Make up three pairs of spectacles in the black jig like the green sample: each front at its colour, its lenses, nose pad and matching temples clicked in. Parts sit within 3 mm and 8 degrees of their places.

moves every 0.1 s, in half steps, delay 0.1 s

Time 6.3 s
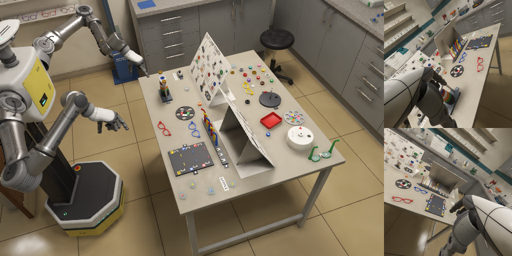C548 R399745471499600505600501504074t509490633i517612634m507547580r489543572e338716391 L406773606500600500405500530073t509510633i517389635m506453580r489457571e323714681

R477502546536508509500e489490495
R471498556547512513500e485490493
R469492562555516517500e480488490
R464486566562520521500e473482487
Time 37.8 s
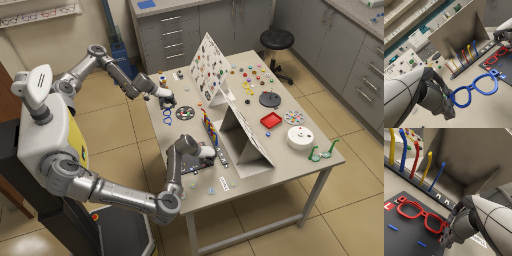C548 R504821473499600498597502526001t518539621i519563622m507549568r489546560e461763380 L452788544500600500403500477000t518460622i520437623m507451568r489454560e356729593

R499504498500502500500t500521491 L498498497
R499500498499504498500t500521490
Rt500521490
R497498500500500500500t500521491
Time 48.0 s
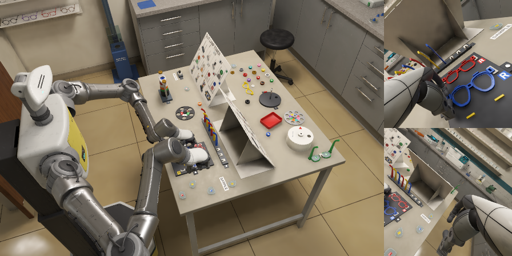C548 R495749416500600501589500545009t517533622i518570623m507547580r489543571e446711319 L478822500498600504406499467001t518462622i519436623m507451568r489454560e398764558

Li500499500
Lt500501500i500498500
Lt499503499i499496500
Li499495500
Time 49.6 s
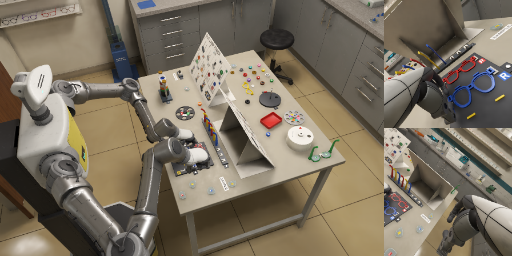C548 R495749416500600501589500545009t517533622i518570623m507547580r489543571e446711319 L478821500498600504406499467009t517467622i518431624m507453580r489457571e398763559

L495468504
L489442515
L481424528499502498500e491458539
L472412547499506498500e478444555
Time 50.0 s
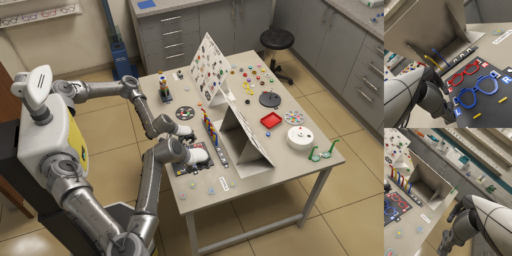C548 R495749416500600501589500545009t517533622i518570623m507547580r489543571e446711319 L477813502498600504405499467009t517467622i518431624m507453580r489457571e398760561

L463408559498508501500e467436563
L463406564498508501500e458432565
L461406563497506500500e453430561
L461404563497506500500
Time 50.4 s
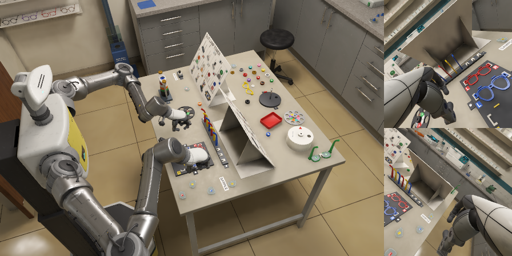C548 R495749416500600501589500545009t517533622i518570623m507547580r489543571e446711319 L470794513499600503404500472009t517467622i518431624m507453580r489457571e391748573

L463404564498508501500
L461406565498508501500
L461406565498508501500
L461404563498506501500
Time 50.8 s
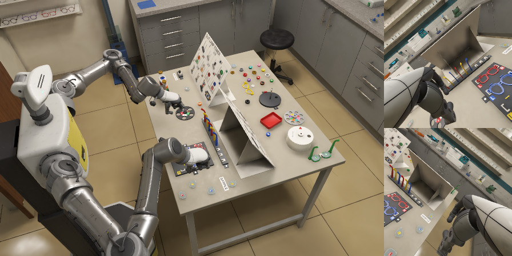C548 R495749416500600501589500545009t517533622i518570623m507547580r489543571e446711319 L462775526500600502403500477009t517467622i518431624m507453580r489457571e379733585

L463404561497506500500e427414533
L463406561497508500500
L465412557
L471432546500504500500
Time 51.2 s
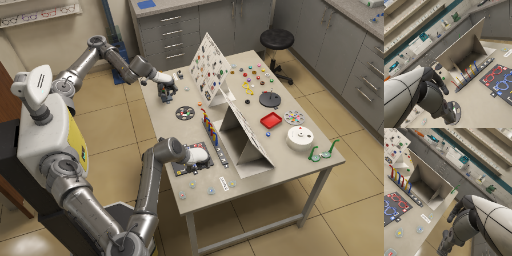C548 R495749416500600501589500545009t517533622i518570623m507547580r489543571e446711319 L455756539500600500402500482009t517467622i518431624m507453580r489457571e363715592

L481454528500504500500
L491478514
hold
hold
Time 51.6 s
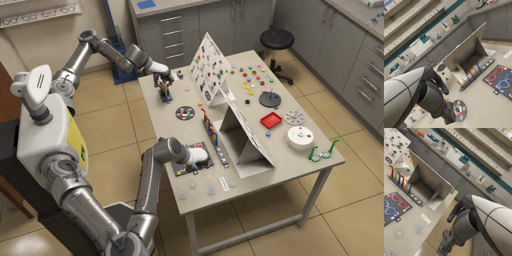C548 R495749416500600500589500545009t517533622i518570623m507547580r489543571e446711319 L452748544500600500401500484009t517467622i518431624m507453580r489457571e354707594

hold
hold
hold
L496498498
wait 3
B500499501
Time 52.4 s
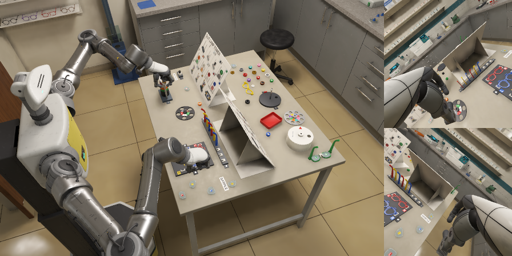C548 R495749416500600500589500545009t517533622i518570623m507547580r489543571e446711319 L452748544500600500401500484009t517467622i518431624m507453580r489457571e354707594

B499496504
B498491509
B497485514
B496480519
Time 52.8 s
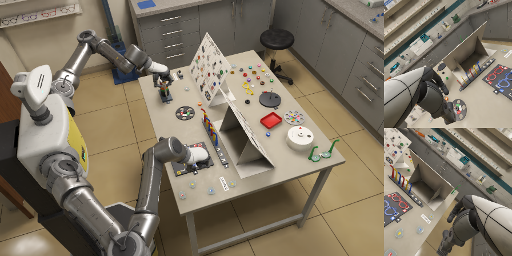C548 R495749417500600500589500546009t517533622i518570623m507547580r489543571e447711318 L451748545500600500401500483009t517467622i518431624m507453580r489457571e353707592

B495475523
B494470528
B494465533
B493461537
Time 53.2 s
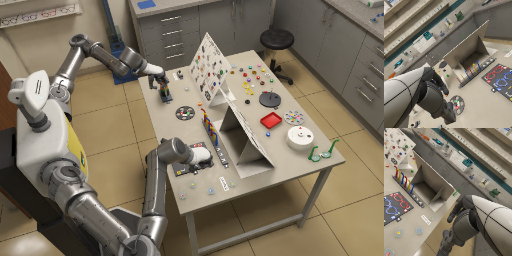C548 R497749417500600500586500552009t517533622i518570623m507547580r489543571e456711316 L445748541500600500403500477009t517467622i518431624m507453580r489457571e344707582

B493457541
B492452545
B491448549
B491445552
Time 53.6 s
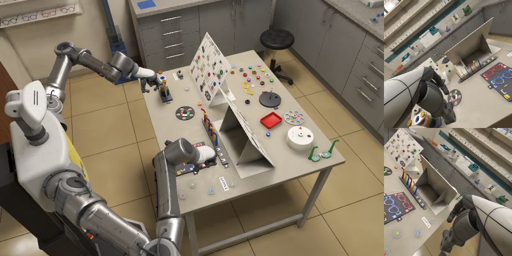C548 R502749418500600500579500561009t517533622i518570623m507547580r489543571e473711313 L435748535500600500406500465009t517467622i518431624m507453580r489457571e330707564

B491441556
B490438559
B490435562
B490432564
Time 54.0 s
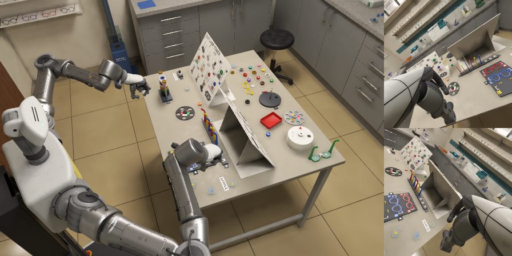C548 R506749420500600500570500572009t517533622i518570623m507547580r489543571e496711312 L424748527500600500412500453009t517467622i518431624m507453580r489457571e314707537

B489430566
B489428568
B489425570
B489424571
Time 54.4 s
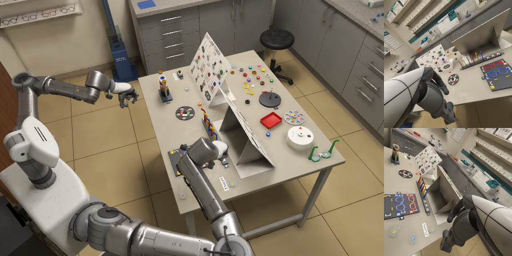C548 R513749424500600500553500585009t517533622i518570623m507547580r489543571e522711315 L410748511500600500424500435009t517467622i518431624m507453580r489457571e301707502

B489423572
B489423573
B489423573
B489423573
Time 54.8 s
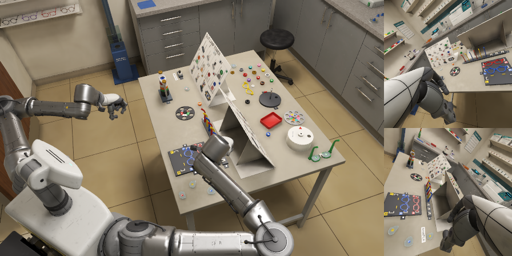C548 R519749429500600500534500594009t517533622i518570623m507547580r489543571e551711325 L400748492500600500439500421009t517467622i518431624m507453580r489457571e295707461

B489423573
B489424572
B489425571
B489427569
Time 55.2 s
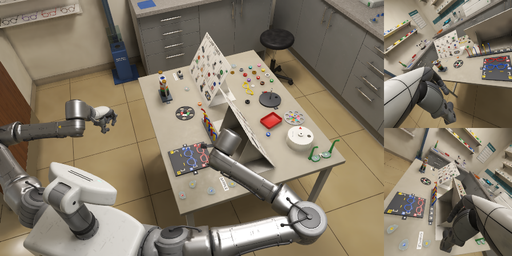C548 R523749435500600500514500599009t517533622i518570623m507547580r489543571e576711340 L394748473500600500457500410009t517467622i518431624m507453580r489457571e298707420

B489429567
B489431565
B490433563
B490436560
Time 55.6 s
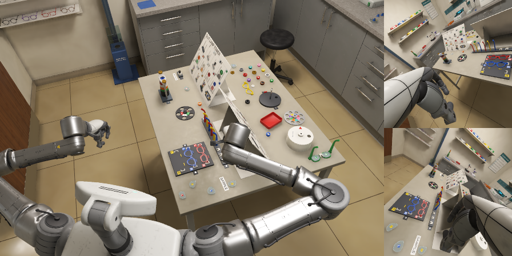C548 R526749442500600500494500600009t517533622i518570623m507547580r489543571e597711359 L392748453500600500476500403009t517467622i518431624m507453580r489457571e308707383

B491439557
B491442555
B491446551
B491450547
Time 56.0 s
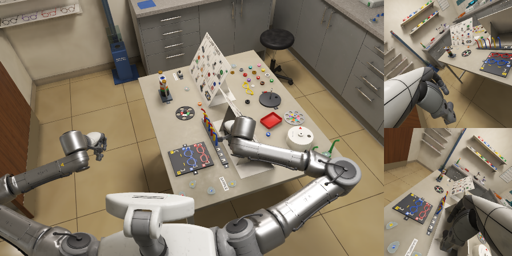C548 R528749448499600500477500597009t517533622i518570623m507547580r489543571e611711379 L394748436500600500493500400009t517467622i518431624m507453580r489457571e323707353

B492455543
B493459540
B494463535
B494467531
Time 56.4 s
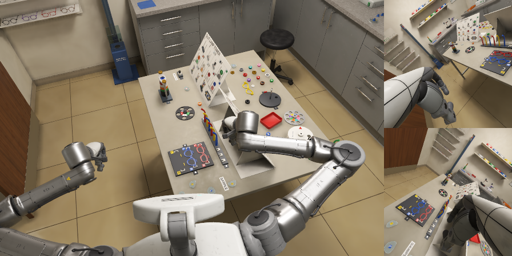C548 R528749452499600500466500594009t517533622i518570623m507547580r489543571e620711395 L396748425500600500504500400009t517467622i518431624m507453580r489457571e337707332

B495473526
B496478521
B497483516
B497487512
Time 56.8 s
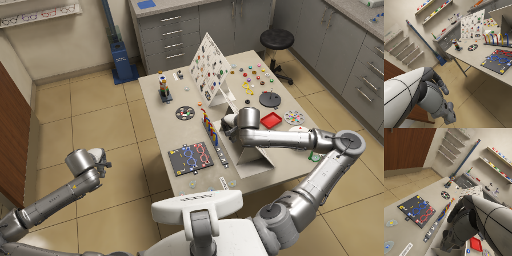C548 R529749456499600500458500591009t517533622i518570623m507547580r489543571e624711405 L399748417500600500513500401009t517467622i518431624m507453580r489457571e347707321

B498493507
B499497503
B500496500
B500491499
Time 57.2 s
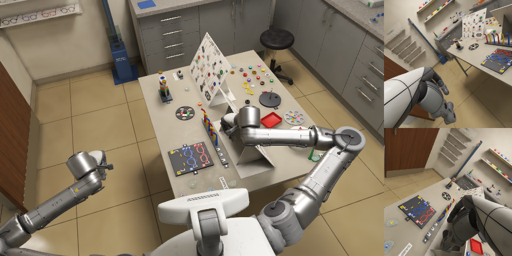C548 R528749457499600500455500590009t517533622i518570623m507547580r489543571e625711408 L400748415500600500516500401009t517467622i518431624m507453580r489457571e350707317

B500486500
B500480500
B500475499
B500470499
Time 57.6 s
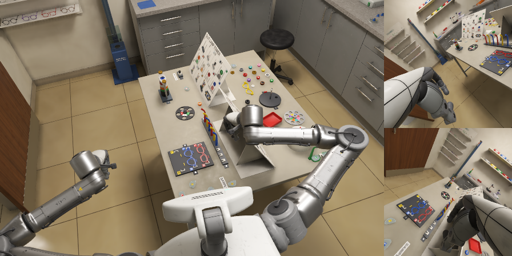C548 R533749458500600500455500590009t517533622i518570623m507547580r489543571e630711410 L404748416500600500516500401009t517467622i518431624m507453580r489457571e356707319

B500465500
B500459500
B500455499
B500451499
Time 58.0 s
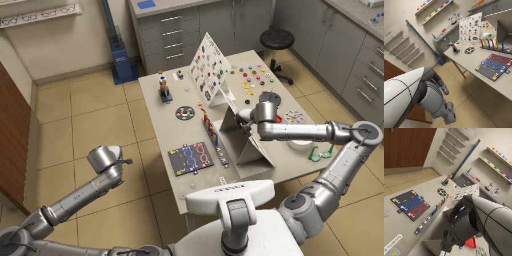C548 R547749463500600500456500590009t517533622i518570623m507547580r489543571e644711414 L418748421500600500515500401009t517467622i518431624m507453580r489457571e369707324

B500446499
B500442500
B500439500
B500436499
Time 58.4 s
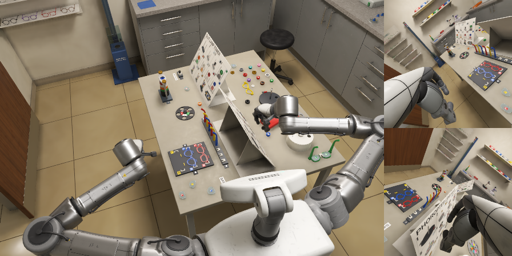C548 R568749470500600500456500590009t517533622i518570623m507547580r489543571e665711421 L440748428500600500515500401009t517467622i518431624m507453580r489457571e390707331

B500433499
B500430499
B502427501
B502425500
